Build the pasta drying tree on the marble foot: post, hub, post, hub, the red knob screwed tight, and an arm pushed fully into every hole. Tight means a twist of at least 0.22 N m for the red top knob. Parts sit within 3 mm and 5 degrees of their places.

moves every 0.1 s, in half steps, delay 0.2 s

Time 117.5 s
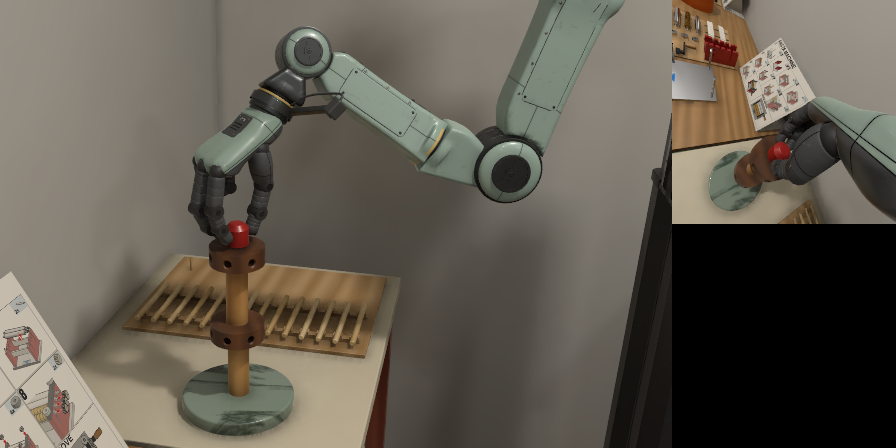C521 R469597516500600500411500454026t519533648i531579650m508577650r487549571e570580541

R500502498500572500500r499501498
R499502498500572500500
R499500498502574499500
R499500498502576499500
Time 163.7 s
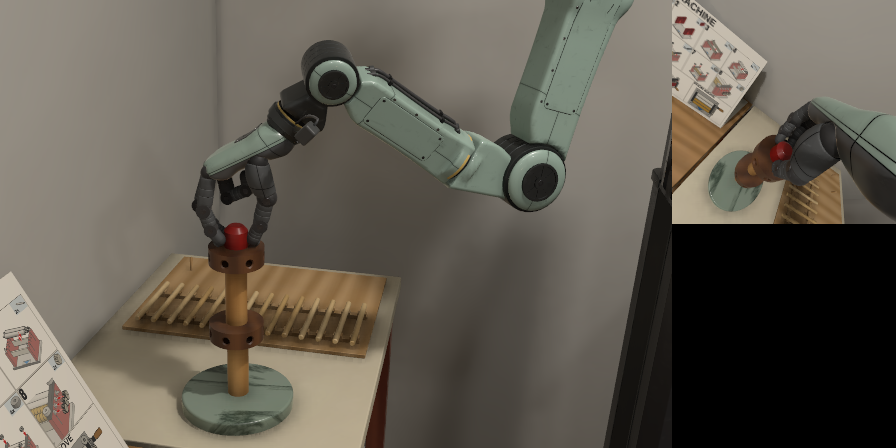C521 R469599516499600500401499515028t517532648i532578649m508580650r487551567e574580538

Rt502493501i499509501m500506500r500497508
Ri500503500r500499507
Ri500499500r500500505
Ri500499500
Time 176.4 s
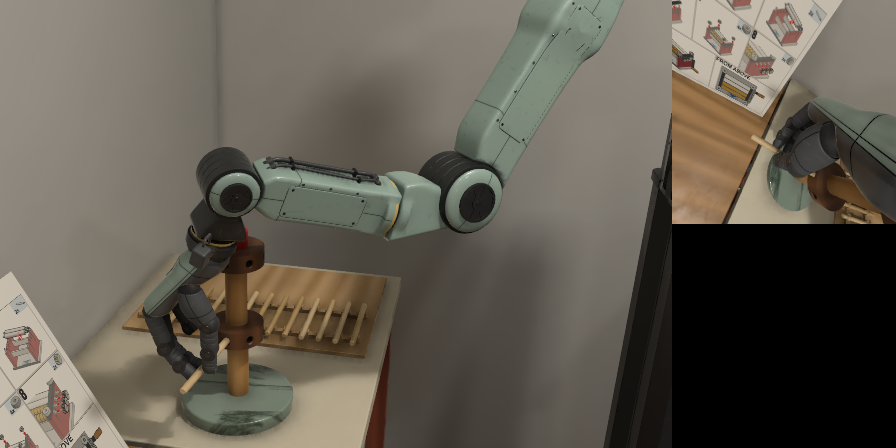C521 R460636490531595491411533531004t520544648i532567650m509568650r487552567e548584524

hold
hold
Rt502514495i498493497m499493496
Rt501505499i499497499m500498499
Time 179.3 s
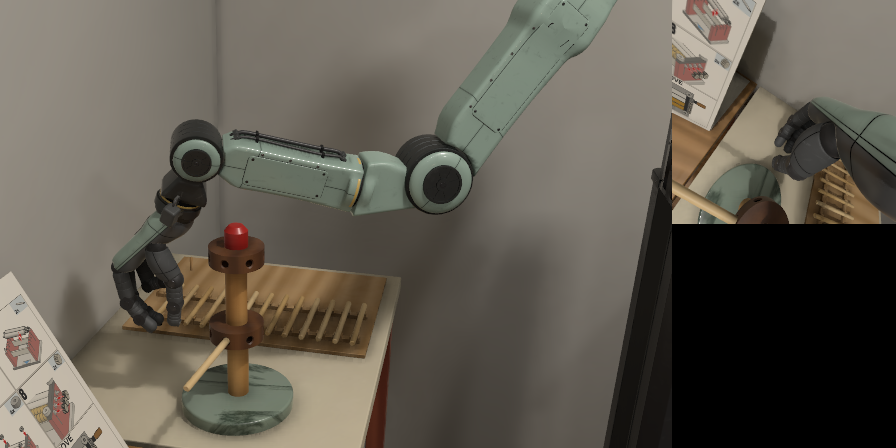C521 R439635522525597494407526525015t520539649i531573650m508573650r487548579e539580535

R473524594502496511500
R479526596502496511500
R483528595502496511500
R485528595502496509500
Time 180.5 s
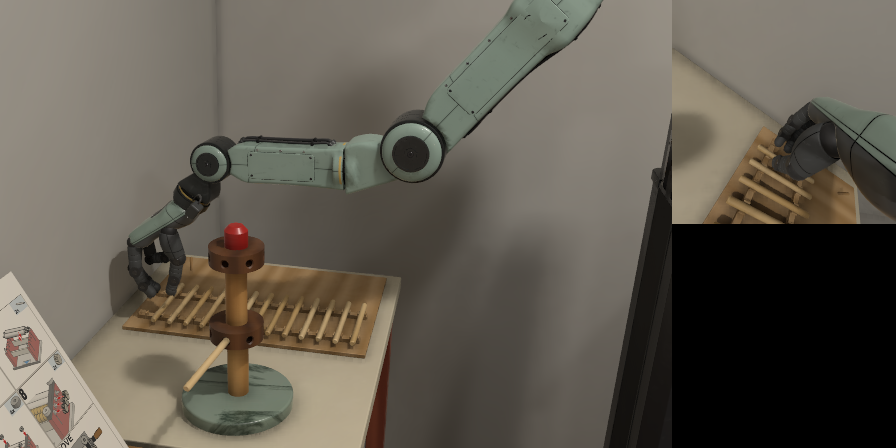C521 R428653582509600499402509518015t520539649i531573650m508573650r487548579e535576560

hold
hold
hold
hold
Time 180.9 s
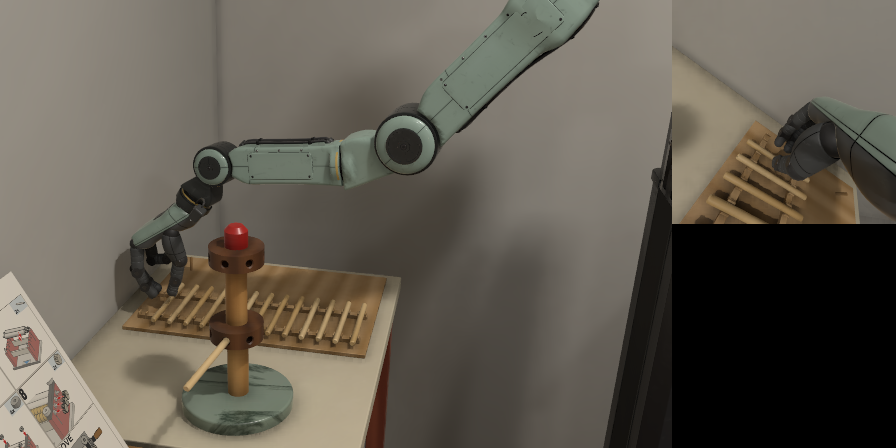C521 R427655585507600499402507517015t520539649i531573650m508573650r487548579e534575562

R500516500
R502534500500502502500
R502536500
R500528500
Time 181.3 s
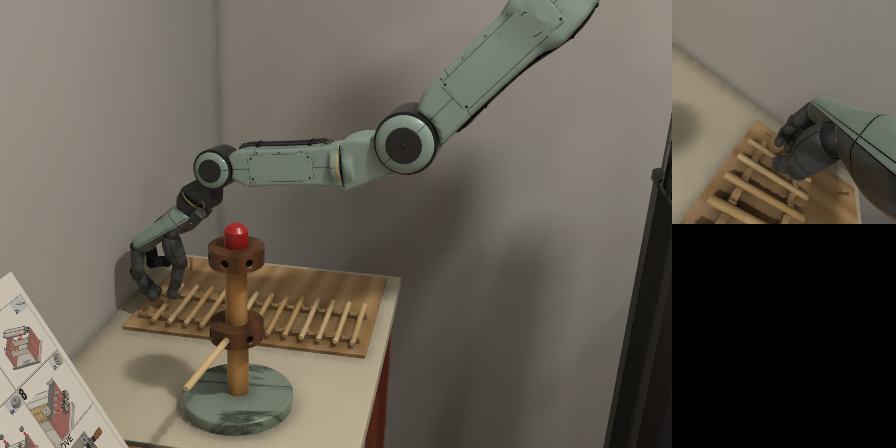C521 R427659585507600499402507518015t520539649i531573650m508573650r487548579e533575562

R500514500
hold
hold
Rt499499500
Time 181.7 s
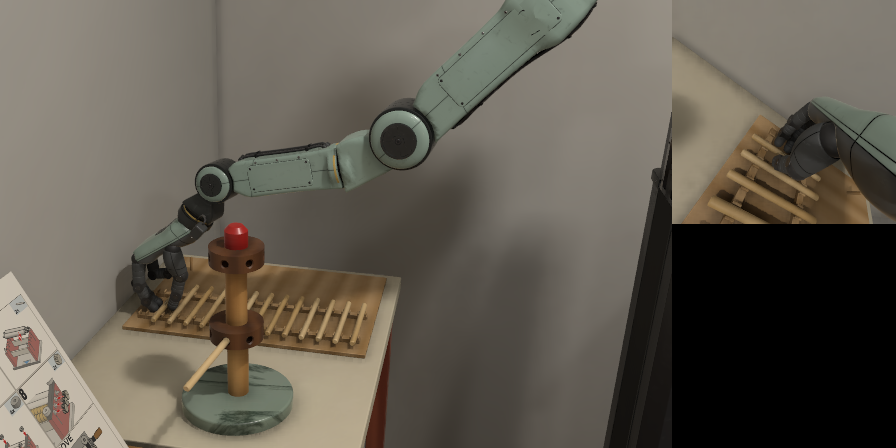C521 R427663585507600498402507518014t520540649i531573650m508573650r487548579e532574563

Rt499498500
hold
R500486500
R500472500
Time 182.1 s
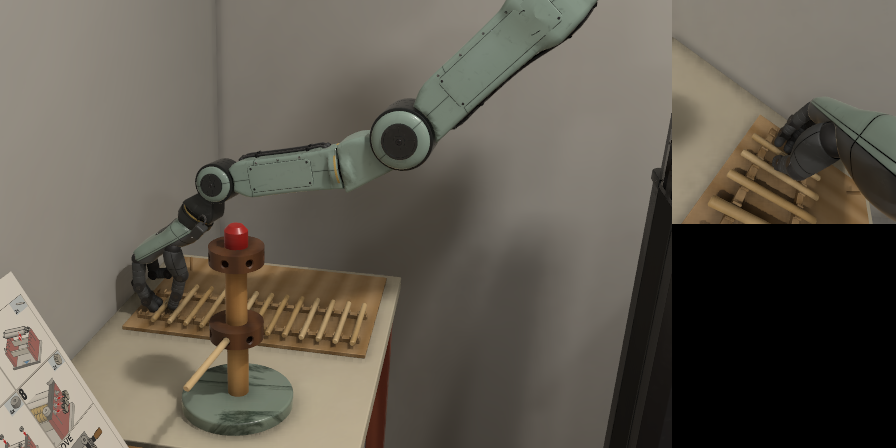C521 R427663585506600498402507518014t520540648i531573650m508573650r487548579e532574563

R500466500
R500468500
R498480500t500501500
R500494500
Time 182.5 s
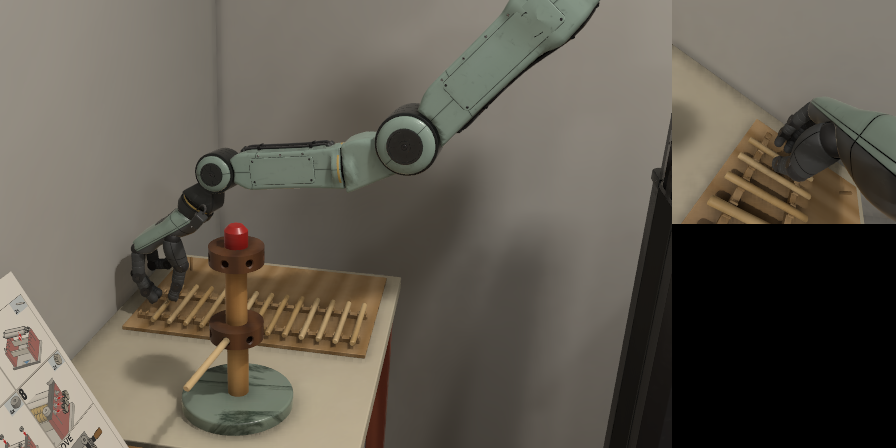C521 R427656585506600499402506518016t519538649i531573650m508573650r487548579e534576562

hold
hold
R500516500
R500532500502498499500
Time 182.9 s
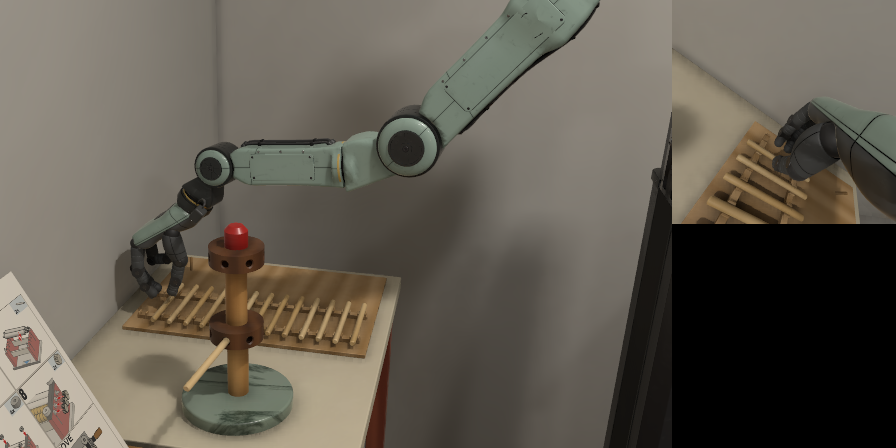C521 R427655585506600498402507518015t519539649i531573650m508573650r487548579e534576562

R500536500
R498528501500500500500
R500516500
hold
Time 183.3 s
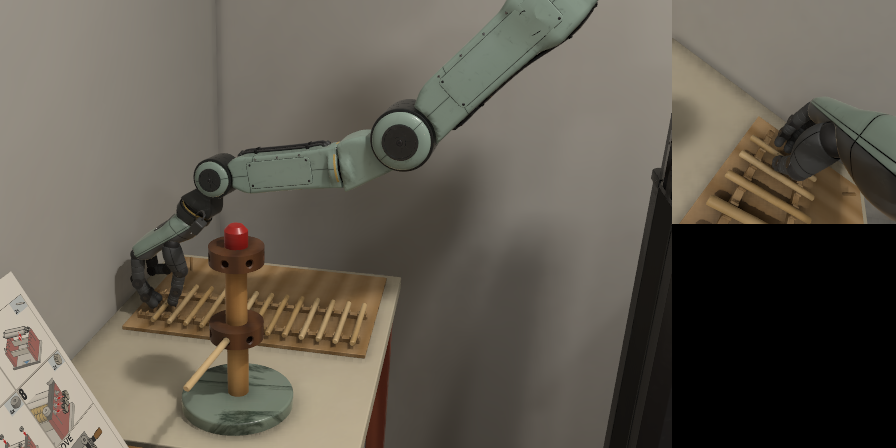C521 R427662585507600499402507517015t519539649i531573650m508573650r487548579e531573563

hold
hold
hold
Rt500501500i500499500m500499500
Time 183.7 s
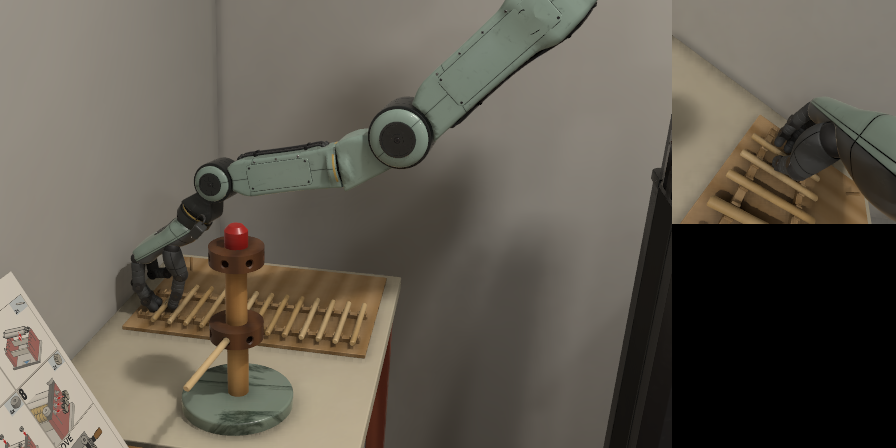C521 R427663585507600499402507517015t519540649i531573650m508573650r487548579e531573563

Rt500505500i500496500m500495500
R500500500i500496500
Rt500499500i500495500m500495500
Rt500499500i500495500m500495500
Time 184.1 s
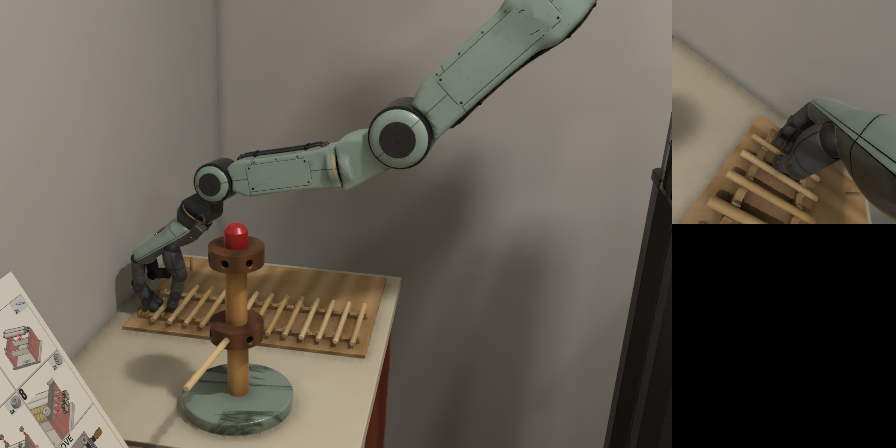C521 R427663585507600499402507517010t519541649i531570650m508570650r487548579e531573563

Ri500495500m500500499
Rt500503500i500499500m500500499
Rt501510497i499498498m500497498r500500499
R502498500t502517494i498494497m499493497r500500496
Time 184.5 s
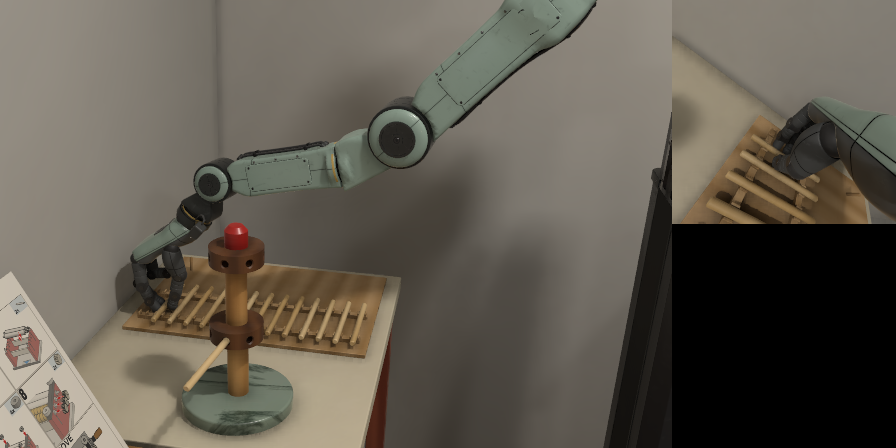C521 R427663585507600499402507517008t519540649i531566650m508568649r487548579e531573563

R500486500t502520493i498491497m499491497
R500474500t502518494i498490497r500500496
R500468500i498490496r500500497
R502472499r500500497
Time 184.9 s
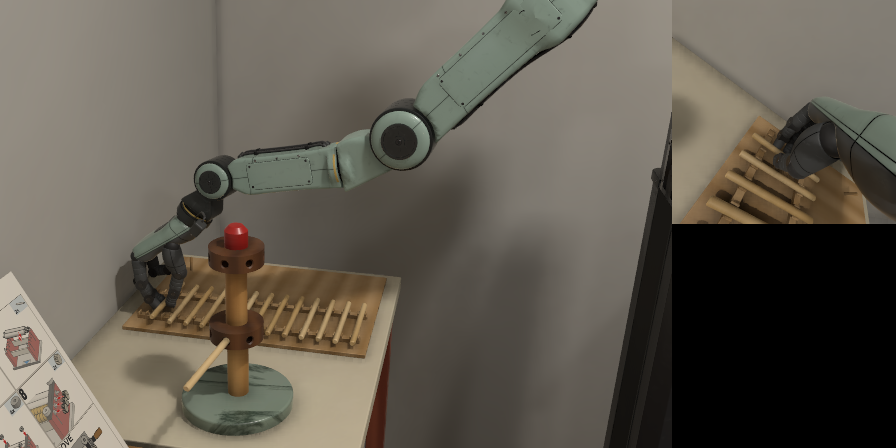C521 R427660585507600499402507517005t519543648i531567650m508566650r487548575e532574562

R500482500m500492496r500501497
hold
Rr500501497
hold
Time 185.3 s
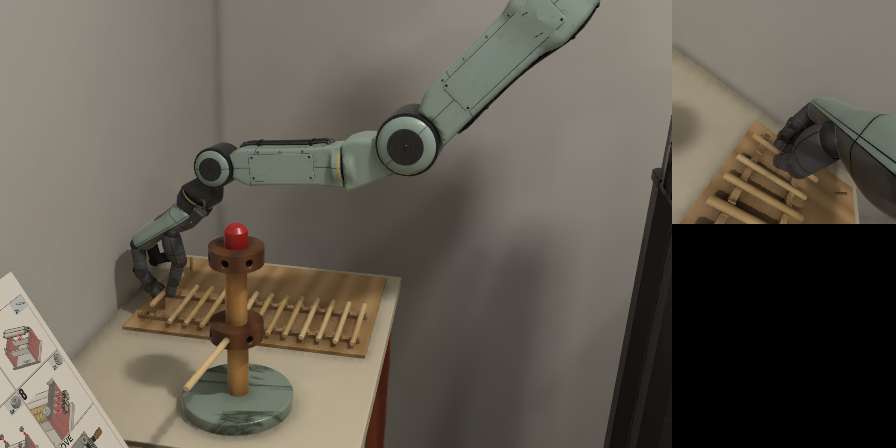C521 R427656585507600499402507517005t519543648i530566650m509566649r487549571e534576562

R501496496i499492497r500501497
R501480480500494498500
R499464461501486496500
R499452434502482492500m499491496r500501499
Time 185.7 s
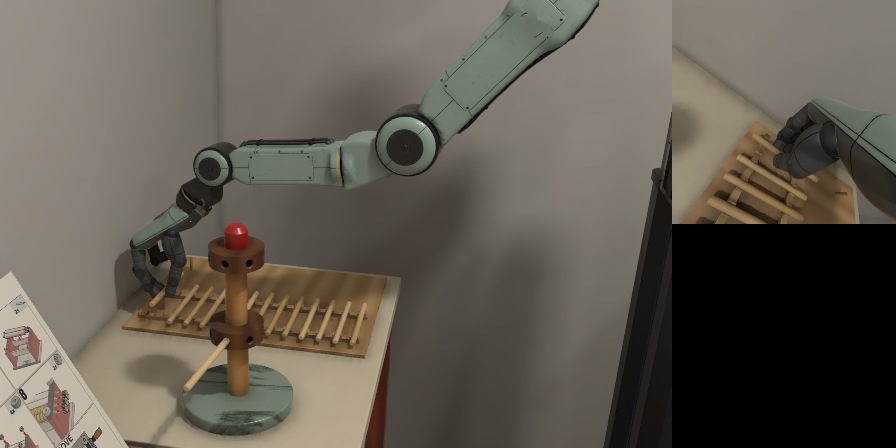C521 R427654584508600499402508516005t520543648i531566650m509566649r487550568e534576561

R504448415502480490500
R506448405502478490500
R509450401502478490500
R512454400502478490500
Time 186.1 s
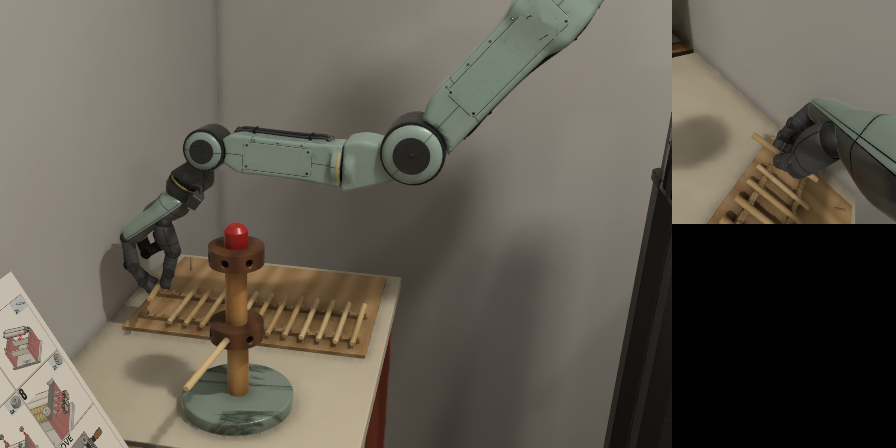C521 R428643567513599503401513501005t520543648i531566650m509566650r487551567e535578555

R516458399502478490500
R520460398500480490500
R522462398500482490500
R527466397502482490500
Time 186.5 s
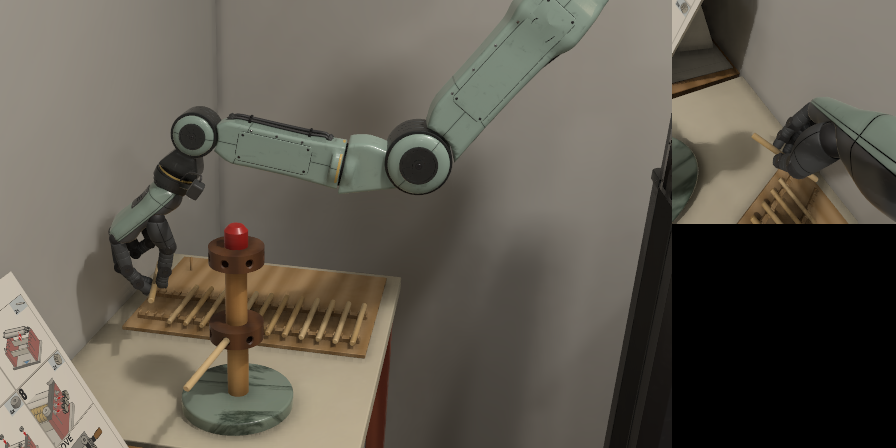C521 R432633545518598508403519486005t520543648i531566650m509566650r487551567e536579546

R533470399502482492500
R538474400500482492500
R542476401500482492500
R548480403501484494500
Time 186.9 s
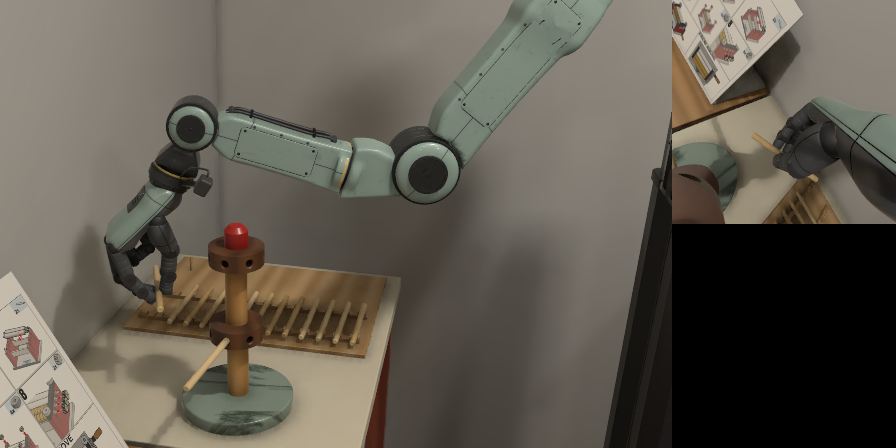C521 R438627526522597512406524475005t520543648i531566650m509566650r487551567e536579540

R554486404501484496500
R563492410499484496500
R568494415499486494500
R574502421499486494500
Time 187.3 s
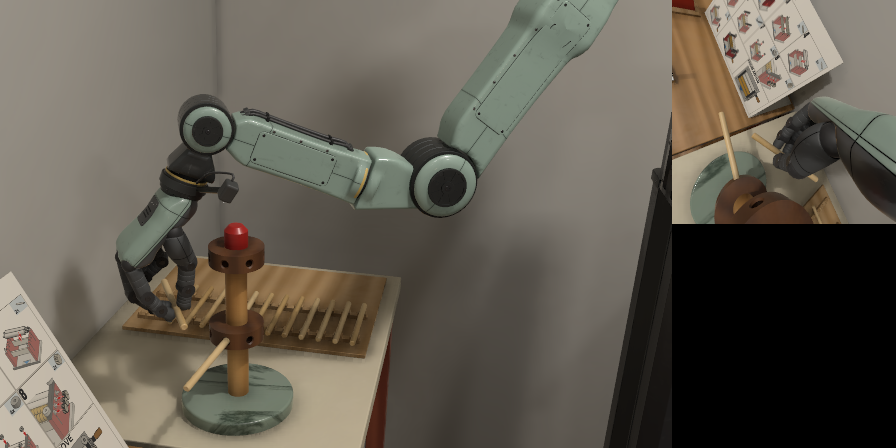C521 R451623503523596516412528462005t520543648i531566650m509566650r487551567e542582530

R581508427499486496500m498490495
R589518439501486496500
R594524453501486496500
R595536473499488496500
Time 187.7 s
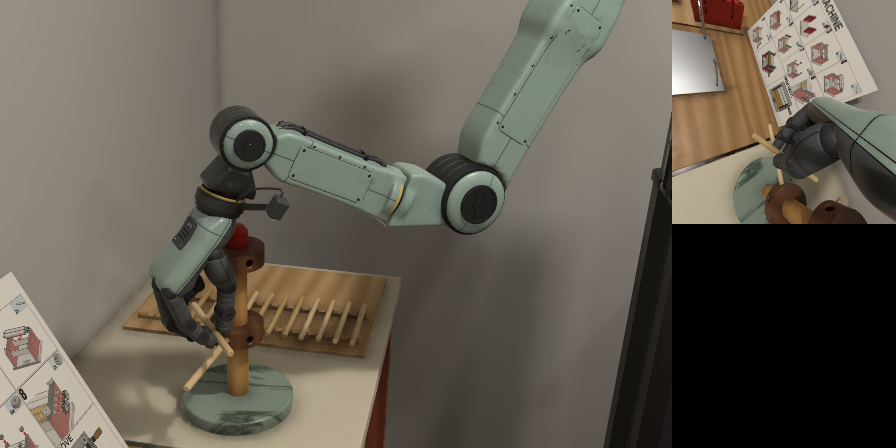C521 R466624488524595519416530454004t520543648i531566650m508566649r487551567e550586527

R588544492499488496500
R559544510499490496500
R528536521499494496500
R508522518
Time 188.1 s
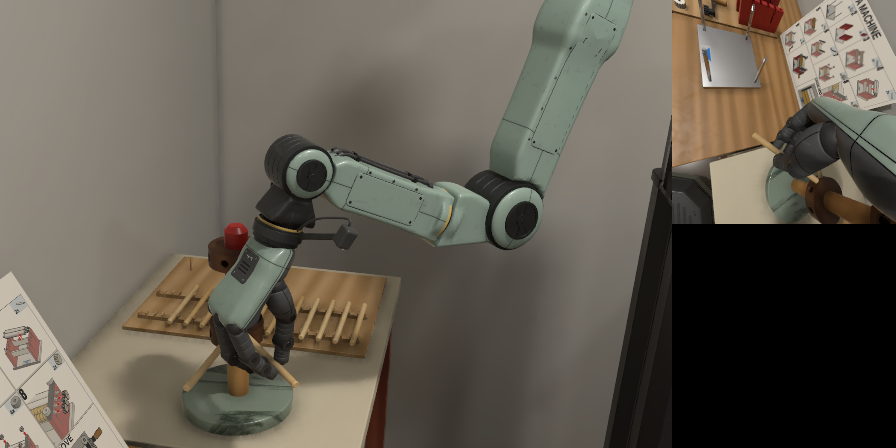C521 R486632484523595522422532447004t519543648i531566650m507566649r487551567e565592529

hold
hold
hold
R497498505500498500500
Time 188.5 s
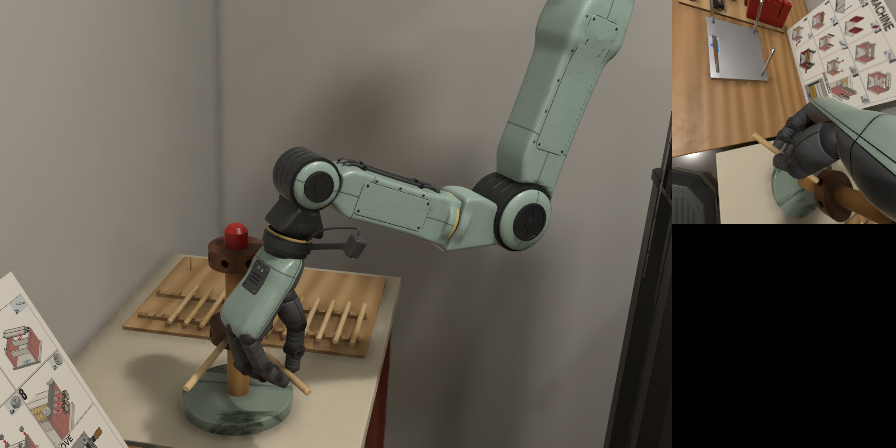C521 R488636487525594522423533445004t519543648i531566650m507566649r487551567e569593531

R491498512
R488498516500498500500
R488500518t501517494
R485500521
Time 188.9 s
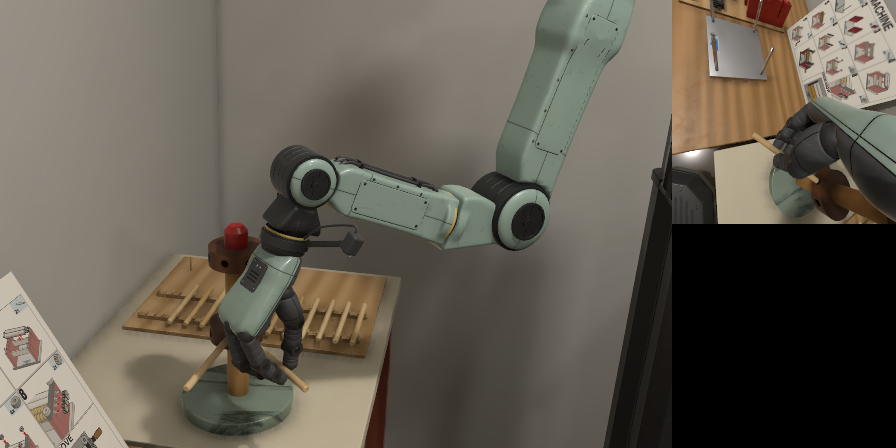C521 R487636488524594522424533444004t519543648i531566650m507566649r487551567e568593532

R485500521
R488500516
R491500510
R497500505
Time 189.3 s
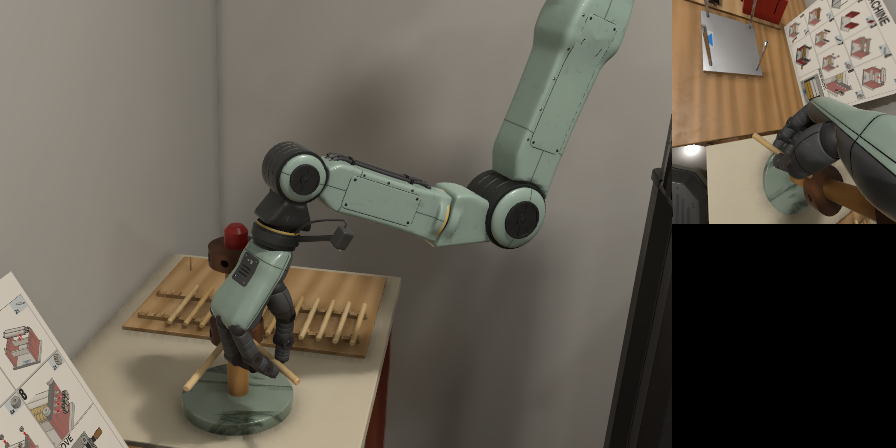C521 R483636493524594522424533444005t519543648i531566650m507566649r487551567e566593533

hold
hold
hold
Rt500509498i499496499m500495498
Rt499500500i500499500m500499500
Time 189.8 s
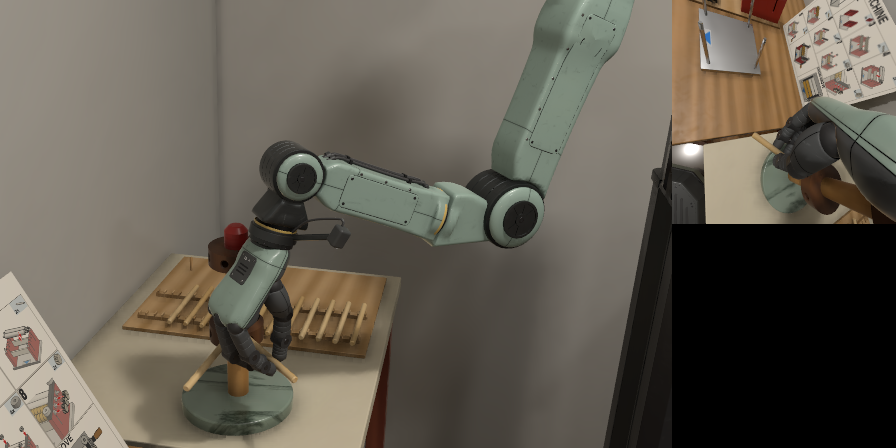C521 R483636493524594522424533444005t519542648i531566650m507566649r487551567e566593533

Rt500499500i500501500m500501500
hold
Rt500500499i500501500m500501500
Ri500501500m500501500
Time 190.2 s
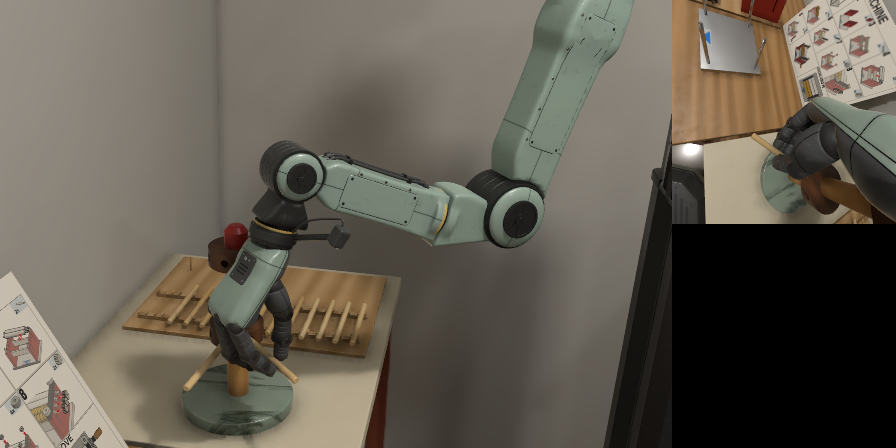C521 R483636494524594522424533444008t519540649i531568650m507567650r487551567e566593533

Rt500496500i500505500m500506500r500500501
Ri500506500m500507500r500498506
R500500500r500497508
Rt500500501m501502500r500497508
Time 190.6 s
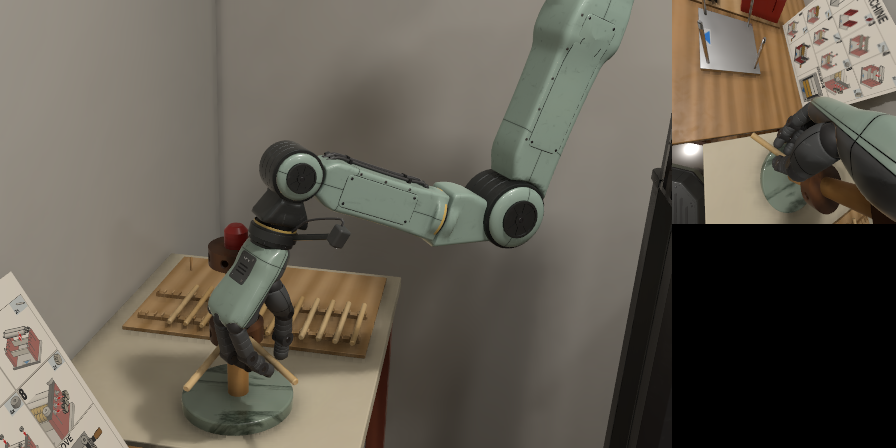C521 R483636494524594522424533444014t519538648i531571650m507571650r487551568e566593533

Rt500501500r500499506
Rr500500504
hold
hold
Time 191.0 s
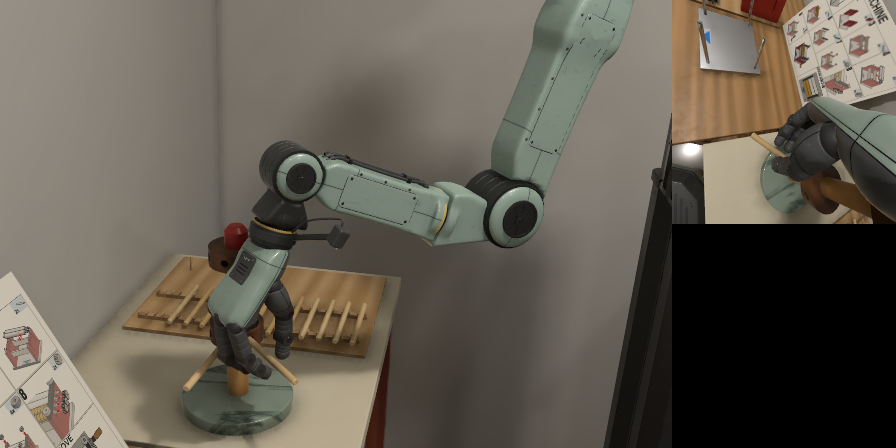C521 R483636494524594522424533444018t519538649i531574650m508574650r487548578e566593533

R493480496t500501500i499499500m500499500r500500501
R481460491500504502500t500504499i499498499r500501500
R452454493499512504500t500501500i500499500r500500501
R426460499499520506500
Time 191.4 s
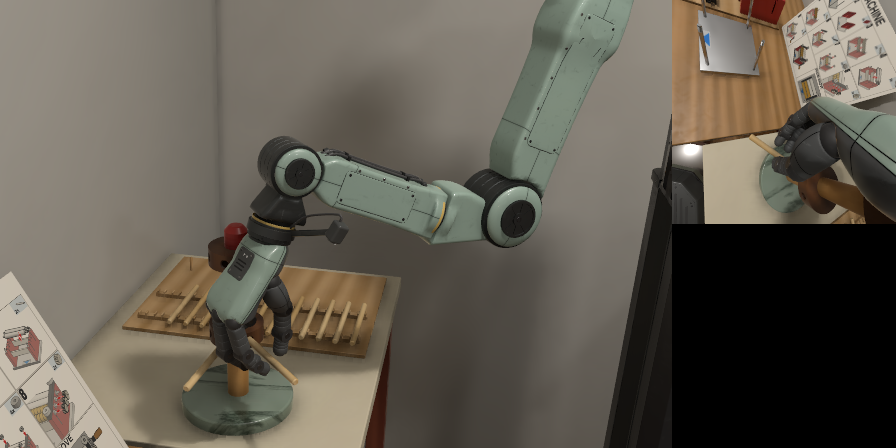C521 R481632493524595522423532445015t519539648i530573650m508574650r487548579e564592532

R409466511498528510500
R404470524495530511500
R408476542495532511500
R417482556497534512500
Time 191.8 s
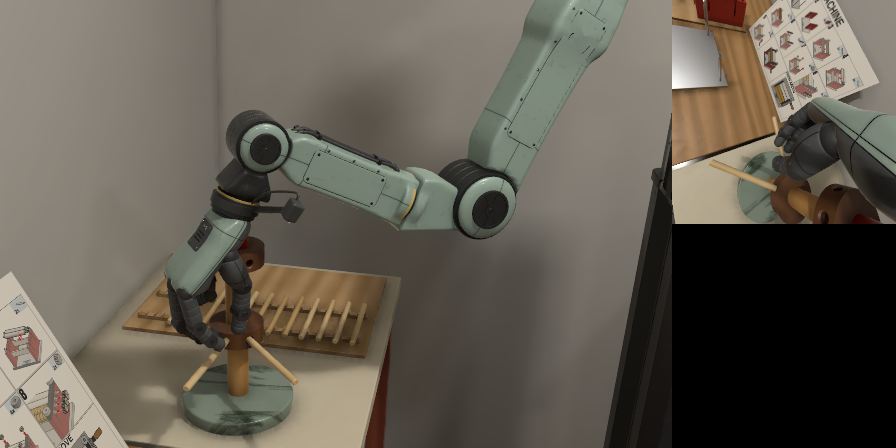C521 R465625494522596517413527458015t519539649i531573650m508573650r487548580e554588529

R427490571497532514500
R437496584497530514500
R449504593497530512500
R460510597497528512500
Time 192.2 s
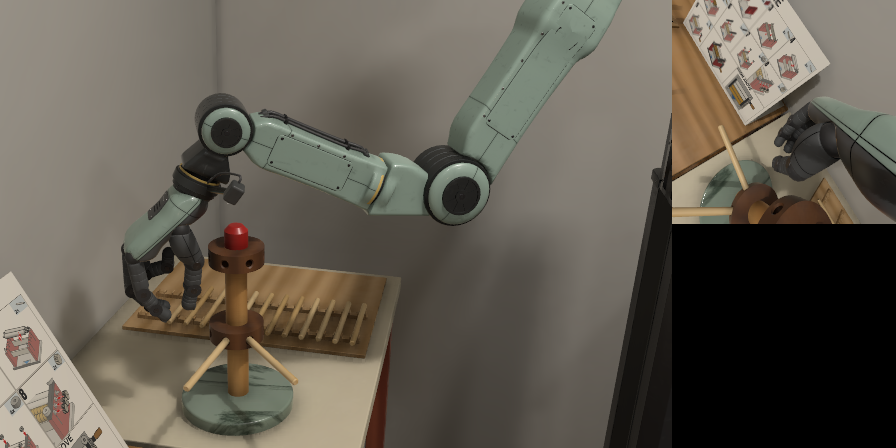C521 R445621509517598508403518482015t519539649i531573650m508573650r487548580e544584533

R471516602498524510500
R480520602498520508500
R485524603498518508500
R488526602499516506500
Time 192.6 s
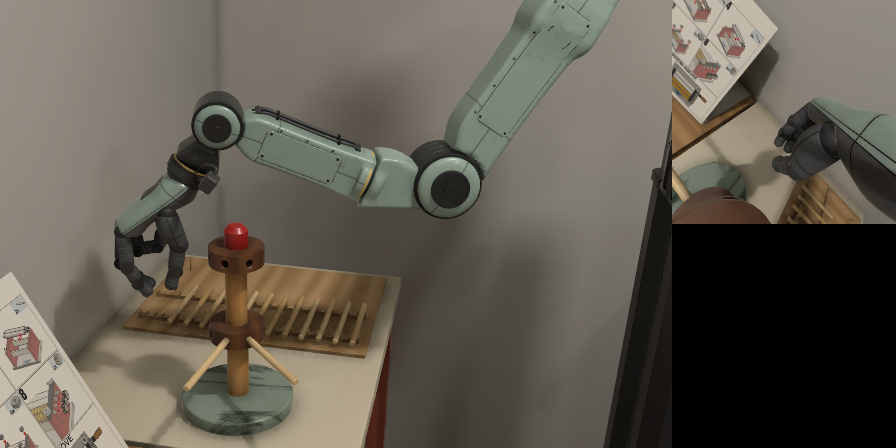C521 R438624530512599502401512500015t519539649i531573650m508573650r487548580e544584540

R492528601499514504500
R494532601501512504500
R497536600501508504500
R497540598500508502500
